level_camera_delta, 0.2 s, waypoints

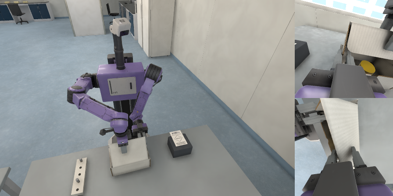R -131 707 504, -1 100 4, 26 4 -97, 47. L -25 761 571, 26 12 -96, -96 -1 -27, 16. Base. Camera 867, 0 60 80, 100 0 0

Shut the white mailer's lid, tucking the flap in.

R500503499501500500499 L499500507500500500500
